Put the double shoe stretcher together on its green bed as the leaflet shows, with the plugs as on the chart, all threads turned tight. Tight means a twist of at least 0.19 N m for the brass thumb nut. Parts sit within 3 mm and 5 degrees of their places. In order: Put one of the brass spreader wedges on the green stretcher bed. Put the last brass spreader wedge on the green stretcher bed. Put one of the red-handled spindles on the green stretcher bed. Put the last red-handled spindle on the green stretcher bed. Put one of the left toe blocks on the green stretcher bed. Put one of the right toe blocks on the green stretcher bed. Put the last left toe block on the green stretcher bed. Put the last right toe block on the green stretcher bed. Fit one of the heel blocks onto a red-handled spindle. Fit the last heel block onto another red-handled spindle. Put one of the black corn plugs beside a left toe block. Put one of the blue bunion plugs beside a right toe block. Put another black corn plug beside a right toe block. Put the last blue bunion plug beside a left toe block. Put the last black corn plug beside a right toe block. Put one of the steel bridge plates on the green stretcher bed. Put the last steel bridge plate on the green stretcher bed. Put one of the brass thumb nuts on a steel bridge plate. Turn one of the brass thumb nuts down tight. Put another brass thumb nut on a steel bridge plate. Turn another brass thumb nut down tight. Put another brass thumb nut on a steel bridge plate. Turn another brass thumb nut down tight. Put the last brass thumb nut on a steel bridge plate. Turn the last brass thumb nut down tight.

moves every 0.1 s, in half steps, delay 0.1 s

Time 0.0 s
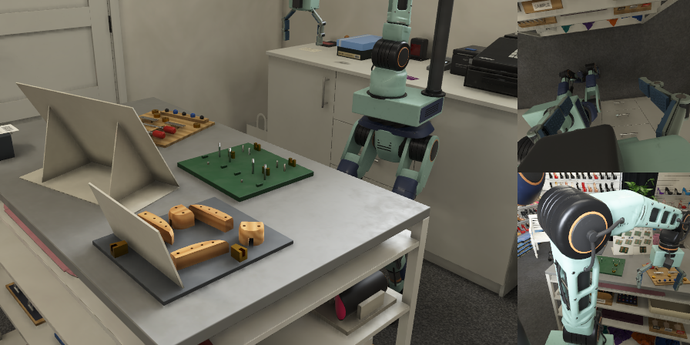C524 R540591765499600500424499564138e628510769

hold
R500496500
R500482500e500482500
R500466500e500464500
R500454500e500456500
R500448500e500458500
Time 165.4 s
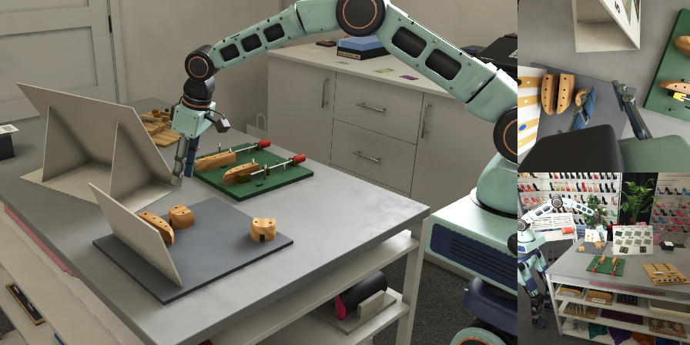C524 R454630550477596514537495593042e548532515

R446500429501548513500
R458506444501536510500
R471514460501520506500
R480518475501510503500
R490516489
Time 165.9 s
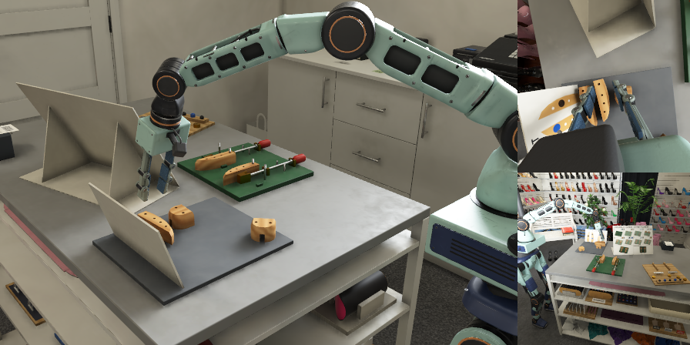C524 R441631532476594523568500573042e540538498

R497512498
R500506500
hold
R500500500
hold
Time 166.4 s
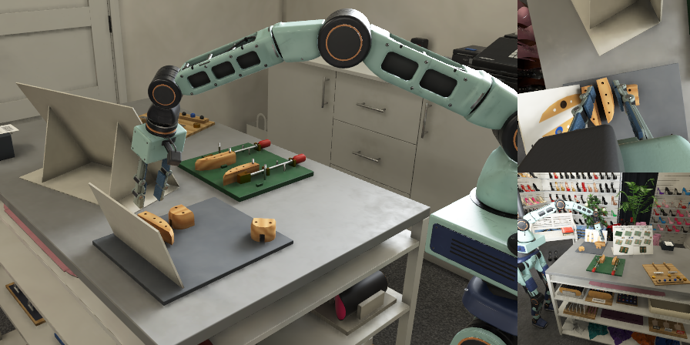C524 R439633531476594524570500572042e539540497

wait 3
R501508498
R501518496502498501500
R502528494
R501532496
R503534499
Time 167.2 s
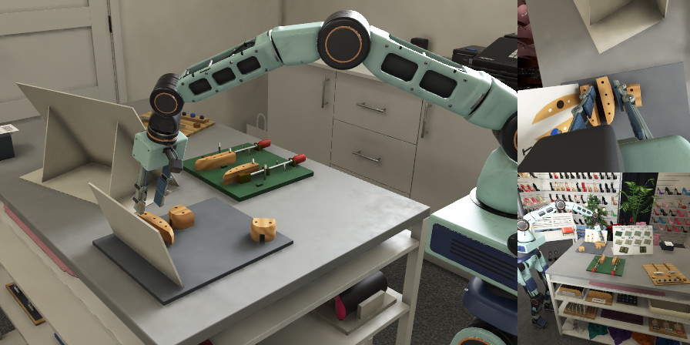C524 R439637530475594524569500573042e538541497

R502532501
R500526500
R500516500
hold
R500502500
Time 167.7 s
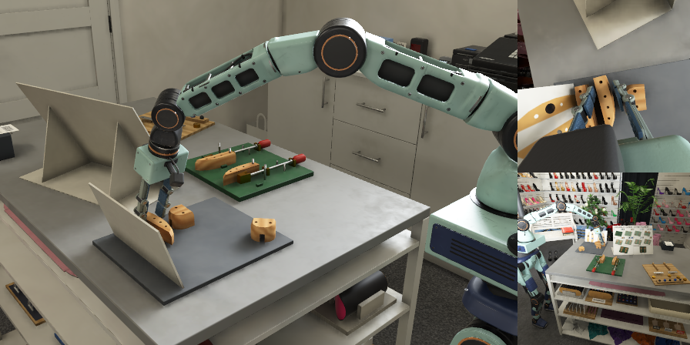C524 R440644530475594524569500573042e537544497

hold
R500500500500500500479
hold
hold
hold
hold
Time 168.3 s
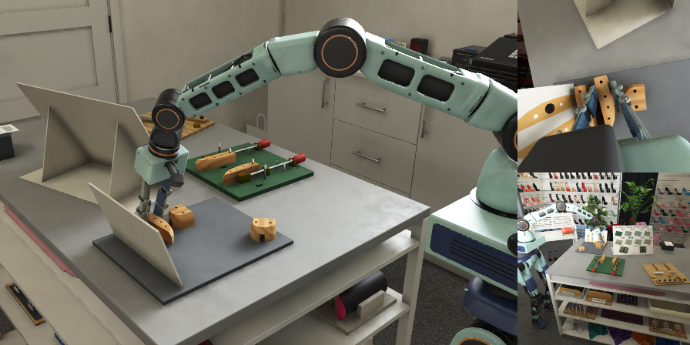C524 R440644530475594524569500573030e537544497

hold
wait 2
R500488500
R502474501
R506454506
R514444516498502499500
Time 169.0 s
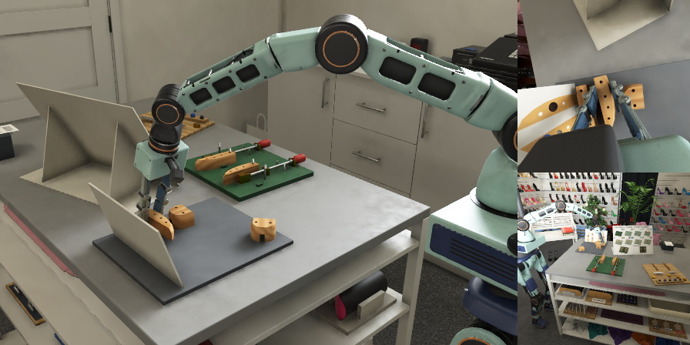C524 R440642530475594524569500573030e537542497

R531452532494522498500
R548466548491542496500
R565478566489556495500
R579486580490564493500
R586490587492568495500
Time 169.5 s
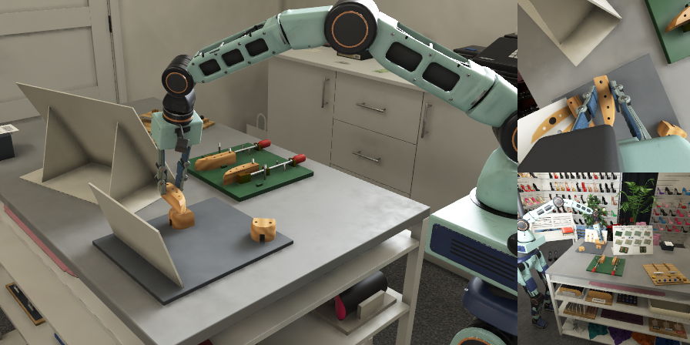C524 R452630543485596524589503545030e542534500

R586490587494568494500
R586490587497568493500
R586490587499568494500
R586490587502568494500
R585490586504568493500
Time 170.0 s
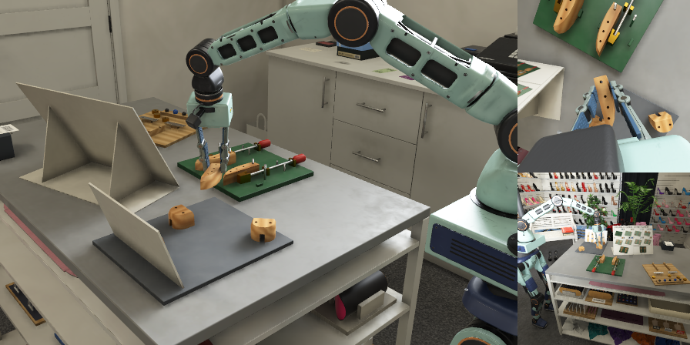C524 R476628567504597523598500482030e545532508

R581490584507566493500
R578492582509564494500
R565496569509558494500
R547500549509546494500
R535508537508530495500
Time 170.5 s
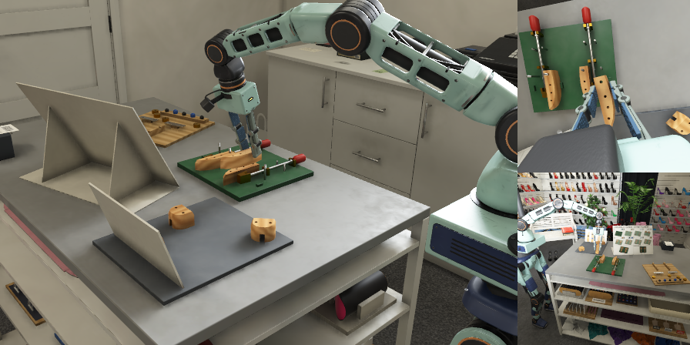C524 R495626587521595521575498433030e546537517

R528514527504514498500
R518516516
R507516507
R500510500
hold
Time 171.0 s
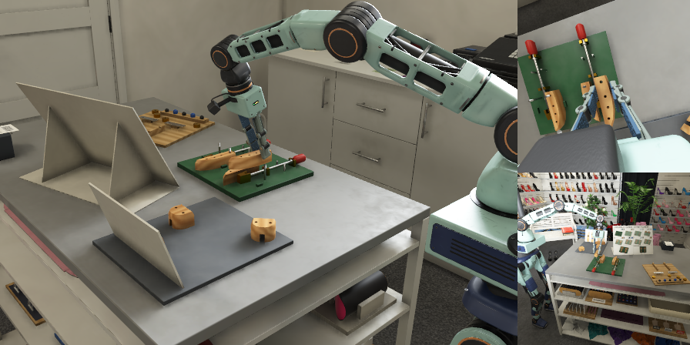C524 R501629593526594521564499423030e546541521

R500500500502500501500
hold
hold
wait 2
R498502499
R498508499
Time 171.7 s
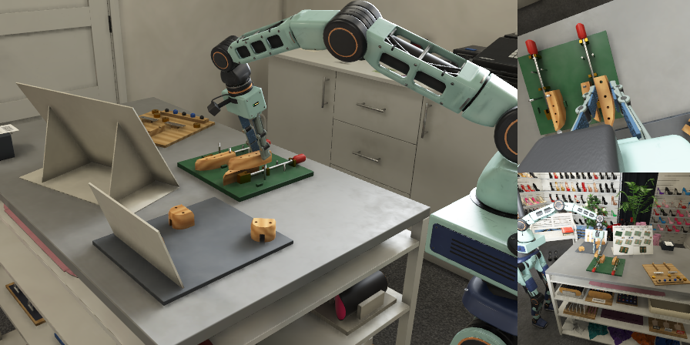C524 R501630593526594522564500423030e546541520

R498510499
R500508500
R500506500
R500504500
R499504502
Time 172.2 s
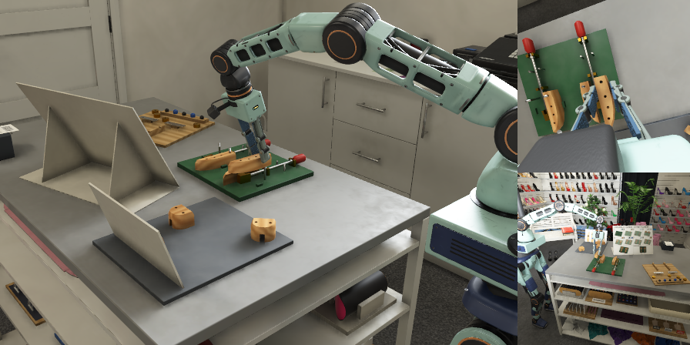C524 R501632593526594522564500423030e545542521

R500504500
R500504500
R498504499
R500506500
R500506500
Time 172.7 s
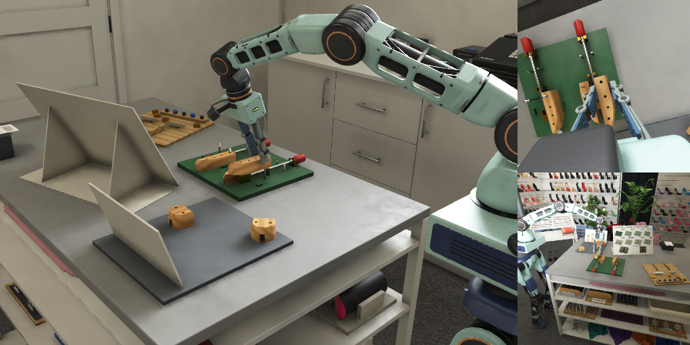C524 R501633593526594522564500423030e545543521

R500506500
R500506500
hold
R500504500
R500504500
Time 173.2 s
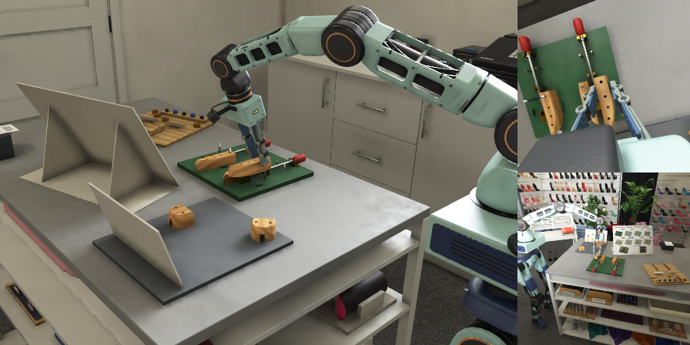C524 R501635593526594522564500423030e545543521

R500504500
R500500500
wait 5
R497500501500498500500
R496502499
R500502500
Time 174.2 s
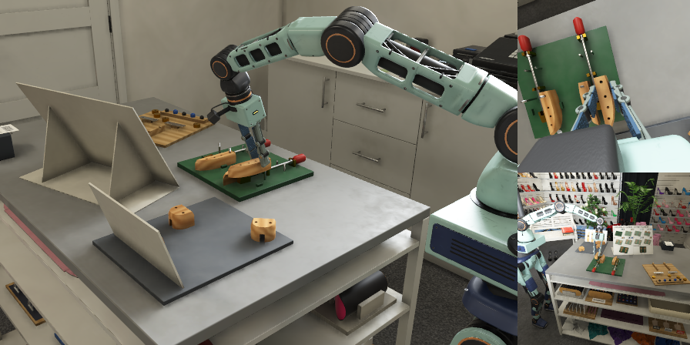C524 R501635593526594522565500424030e545544521

R506502499
R502502497
R498502496
R497500501
R498500506499500502500
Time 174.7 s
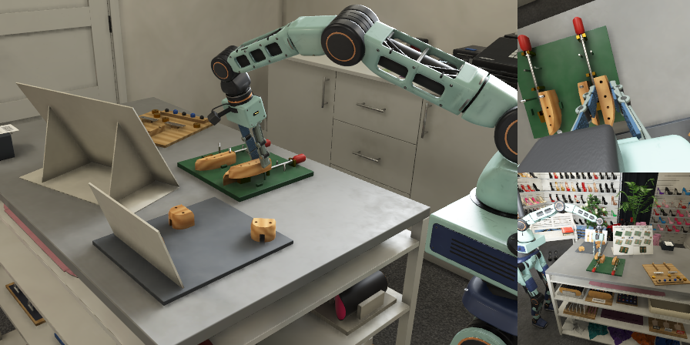C524 R501635593526594522565500424030e545543520

R498500506
R498500503
R498500499
R502500497
hold
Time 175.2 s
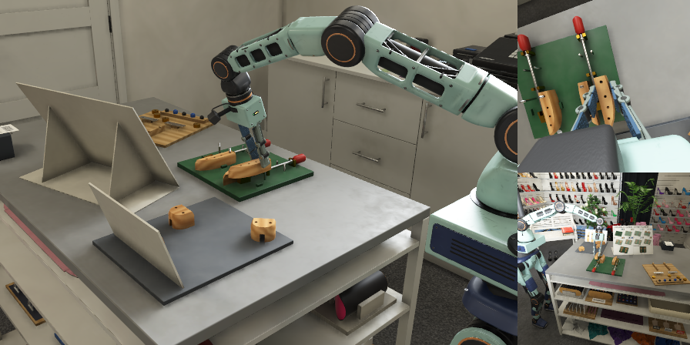C524 R501635593526594522565500424030e545543521

R499500502
R497502501
hold
hold
R500500500
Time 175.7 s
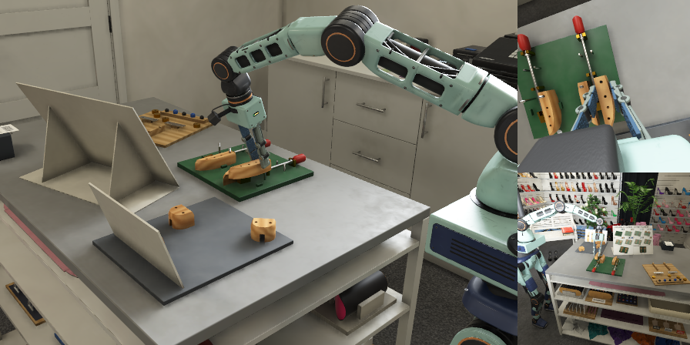C524 R501636593526594522565500424030e545543521

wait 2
R500502500
R499504502
R499508502
R499510502
R500512500
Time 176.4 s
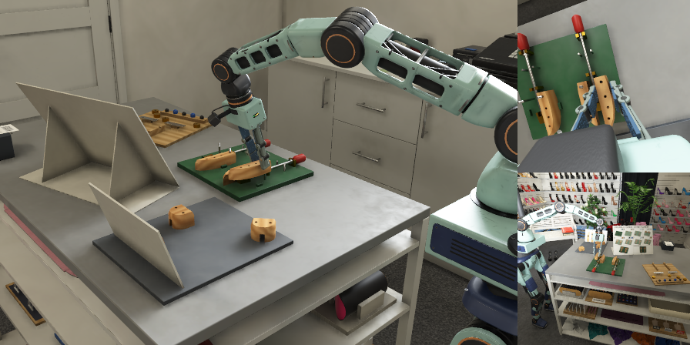C524 R501637593526594522565500424030e545544521

R500510500
R500508500
R499510502
R499510502
R499510502
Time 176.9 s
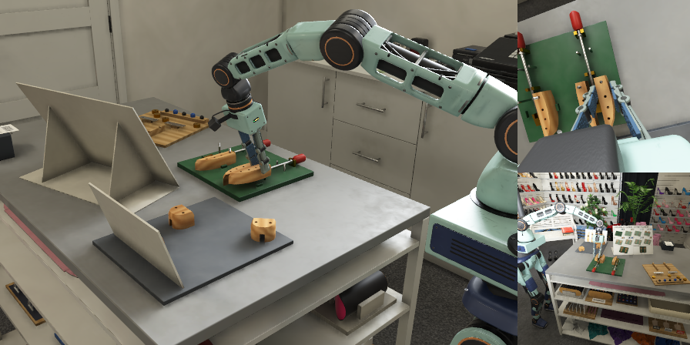C524 R501640593525594522565500424030e544545521

R500510500
R500510500
R500510500
R499510502
R499508502
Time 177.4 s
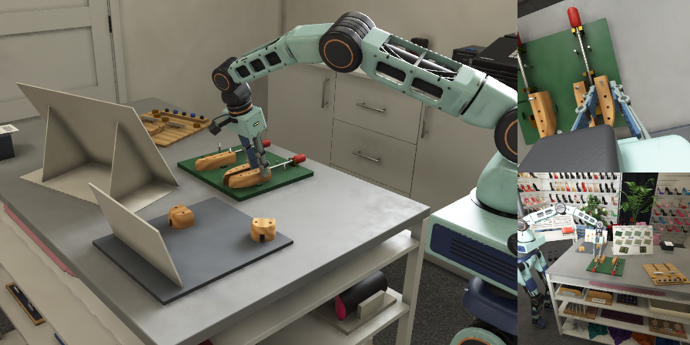C524 R501643593525594522565500424030e544546521

hold
hold
R500500500
hold
hold
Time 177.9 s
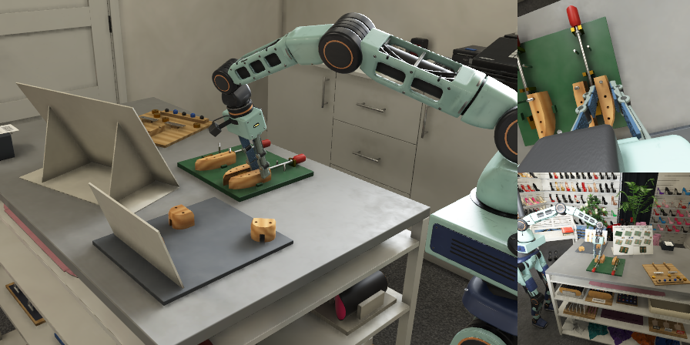C524 R501643593525594522565500424030e544547521

hold
R500500500500500500512
hold
hold
hold
R499498502
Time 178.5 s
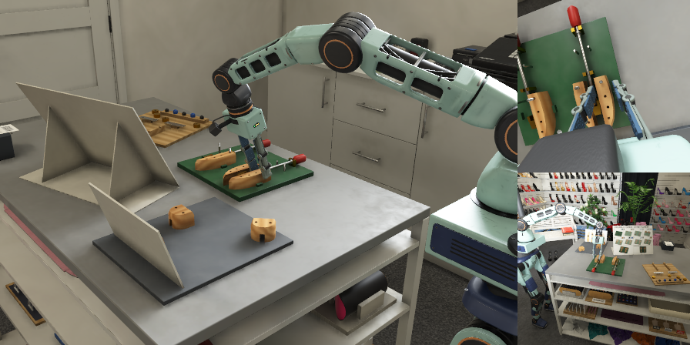C524 R501643593525594522565500424042e544546521

R499488502
R497474498
R492458490
R486454484498494499500
R486468481495478497500
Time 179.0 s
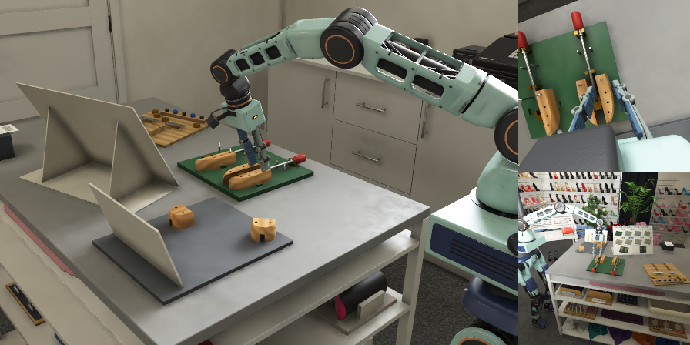C524 R500636592525594522565500424042e544544520

R486484481491460496500
R481490478486446496500
R477492473484438495500
R473494468485434493500
R471496464485434493503
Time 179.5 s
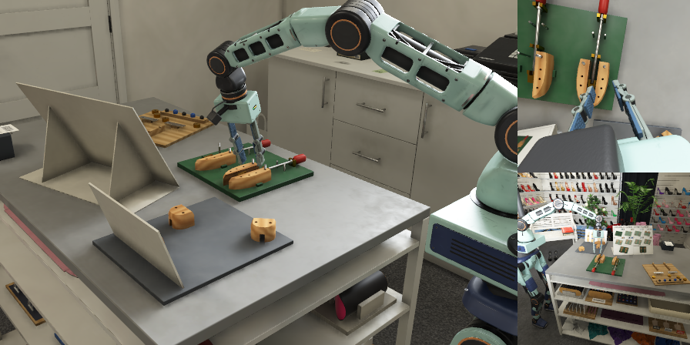C524 R495632586519596522592490461042e546538518

R467498462487434494500
R468500465489434495500
R469498463489434495500
R469496463489434495500
R469498463490432493500
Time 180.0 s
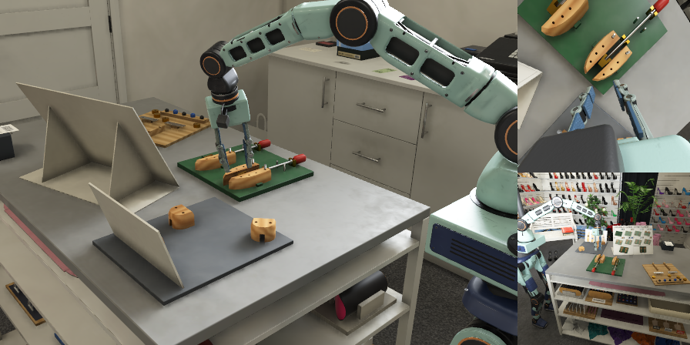C524 R486631575512597522596483524045e548534516

R468500465492434495500
R468498465493432496500
R469498463495432497500
R469498463496434495500
R469500463496434495500
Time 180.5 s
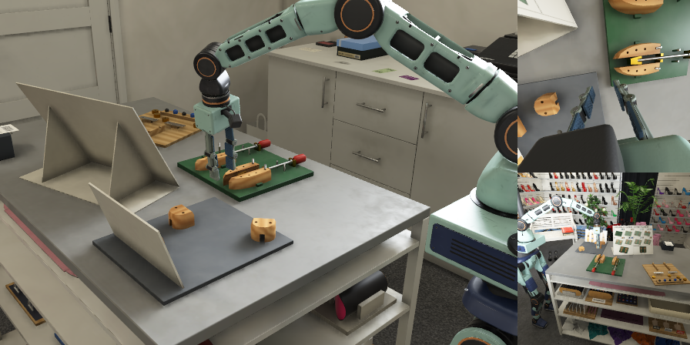C524 R478631565503598521561482577045e549531515

R469498463498432496500
R469498463499432497500
R467498462501432496500
R469500463501434496500
R468498465501434496500
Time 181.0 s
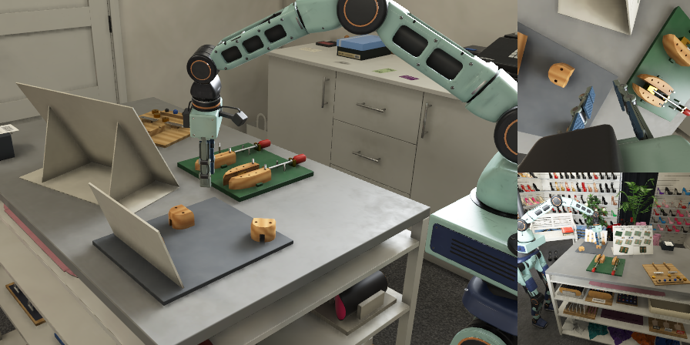C524 R469631555495598520501480598045e550530515

R469498463502432497500
R469498463505432496500
R469498463507432497500
R467498462507432497500
R470498466507434497500
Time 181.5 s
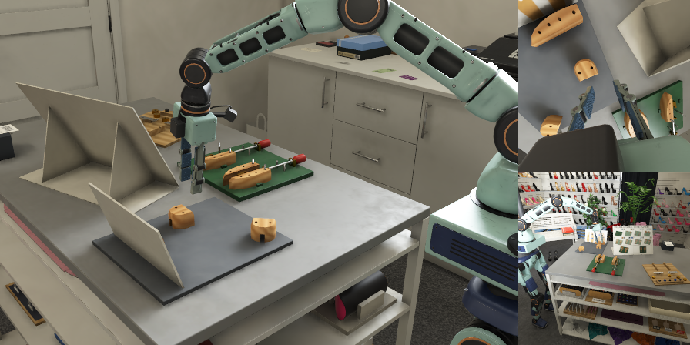C524 R460630545487597518441478577045e549530515

R468498465508434498500
R469498463511434498500
R469500463511436498500
R467500462511434498500
R468498465514434497500
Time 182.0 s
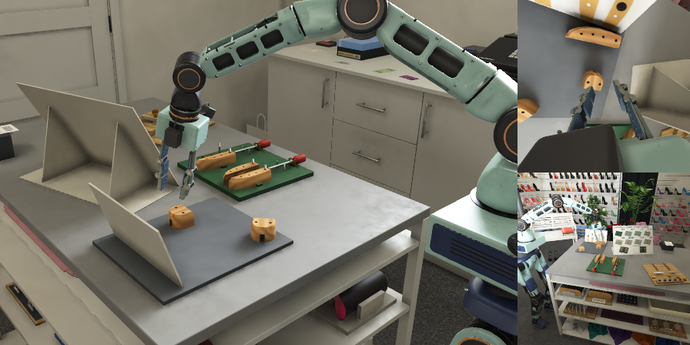C524 R452630535479596517407475526045e548531514

R469498463514434497500
R471498464516434498500
R473500468516434498500
R476502470517436499500
R478502476517440499500
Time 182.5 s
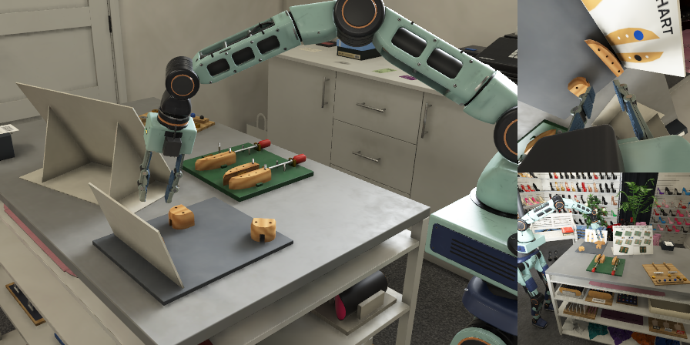C524 R444630525472595516410479463045e547534514

R483502479514446500500
R484506485512460500500
R481512481507478500500
R483516479503490499500
R490518486
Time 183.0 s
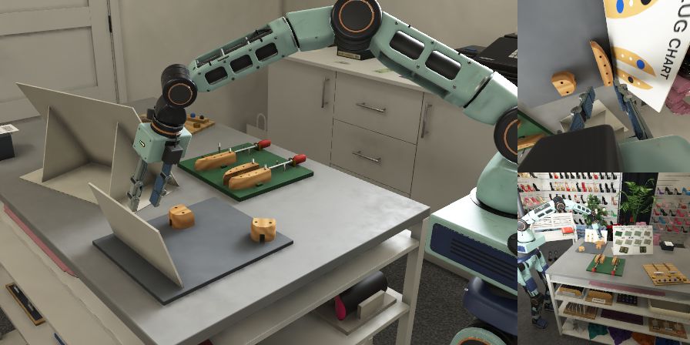C524 R438632519467593515430486430045e545536514

R498514496
hold
R500502500
hold
hold
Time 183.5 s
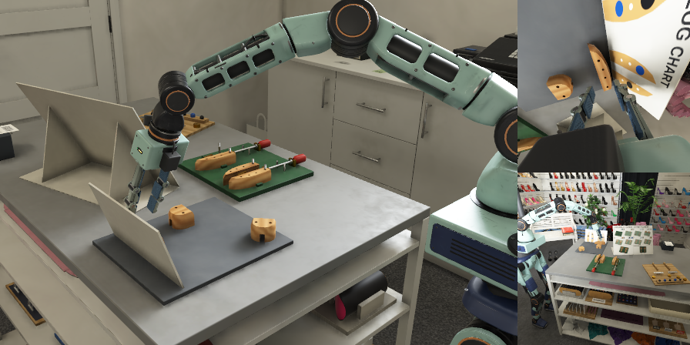C524 R438634518467593515430486430045e544538513

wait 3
R497514498
R492526495500502500500
R492530495
R495524497
R498520499
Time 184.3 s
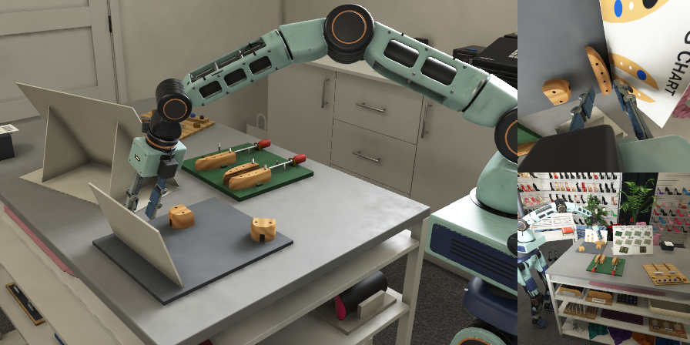C524 R436639518467593515430486430045e542542512

R500518500
R500516500
R502514501
R502508501
R502504501
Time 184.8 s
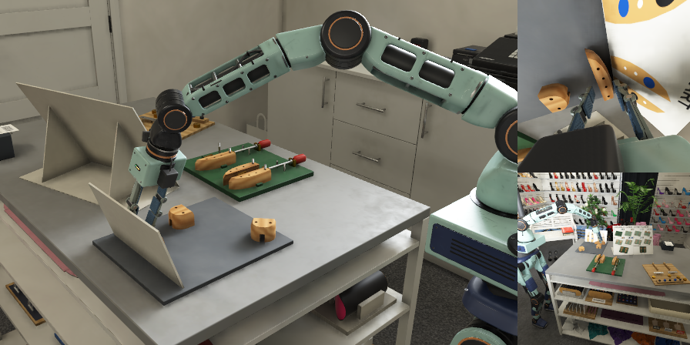C524 R436643518467593515430486430045e541544512

R503502502
R504500505
R507500507
R509500508
R509502508
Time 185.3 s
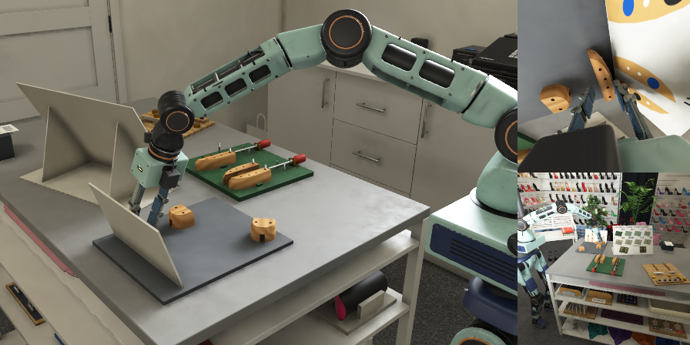C524 R437644518467593515430486430045e541543513

R506502509
R505500508
R504500505
hold
hold
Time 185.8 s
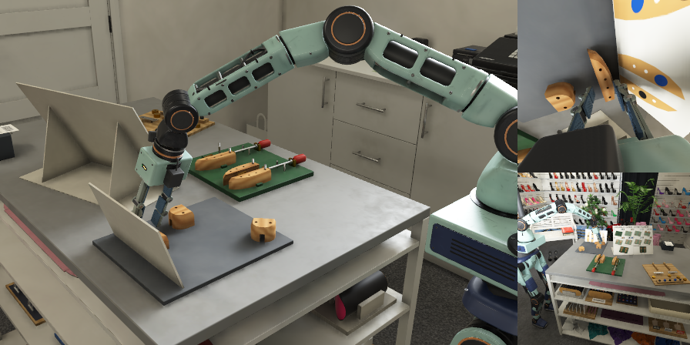C524 R439644520467593515430486430045e542542514

hold
R490498501507500493500
R480498501511502486500
R473500501513502484500
R479500503512502489500
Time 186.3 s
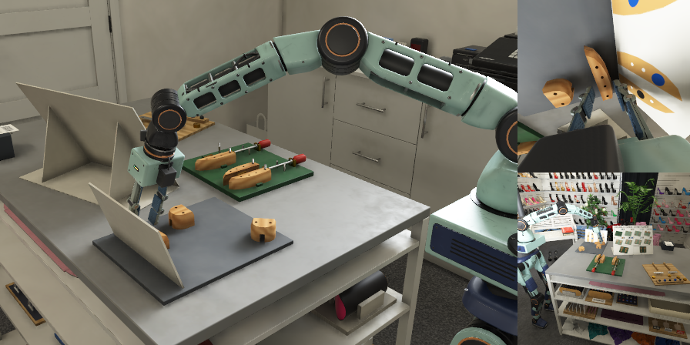C524 R436643521473594520429494430045e539546510

R491502503
R497506501503500499500
R500508500
R500510500
hold
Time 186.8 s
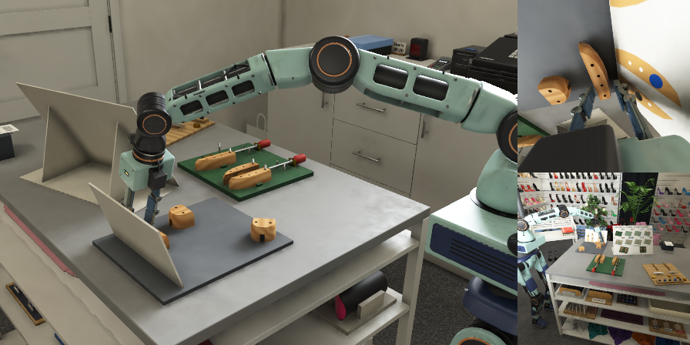C524 R434645521477594524428500430045e535554505

R500502500
hold
R500500500500500500476
R500500500
hold
hold
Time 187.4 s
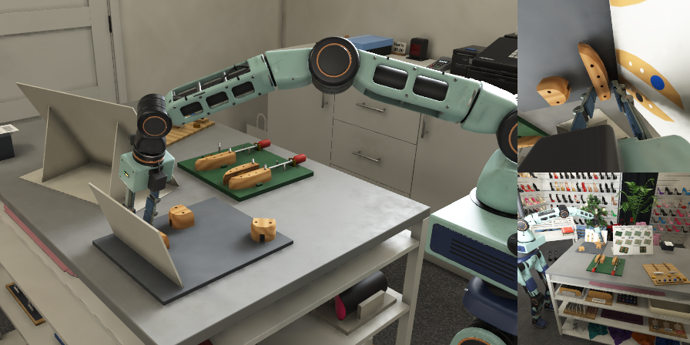C524 R434645521477594524428500430033e535554505

hold
hold
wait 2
R500488500
R502476501
R508460513500502500500
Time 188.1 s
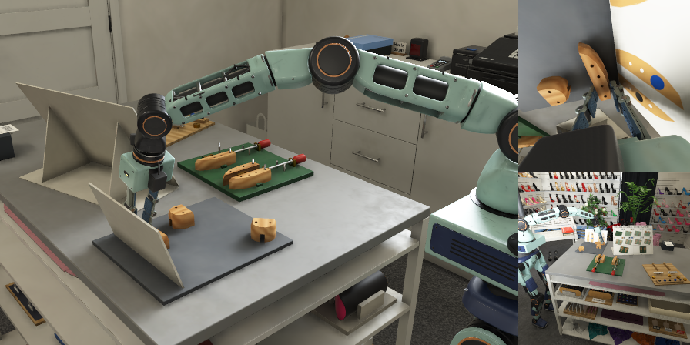C524 R434645521477594524428500430030e535554505

R516452527498508499500
R528458552494528498500
R543474573488548500500
R555484591488558500500
R564486599490560501500
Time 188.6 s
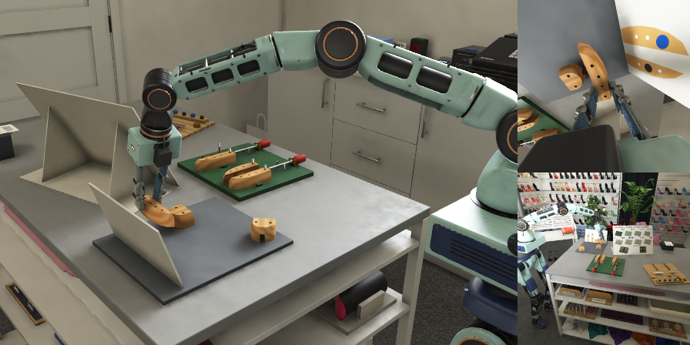C524 R440635531481595524416497446030e539547510

R570490598491560499500
R572490595491560499500
R574490591491562499500e532488547
R578490589493562500500
R583488585494562498500
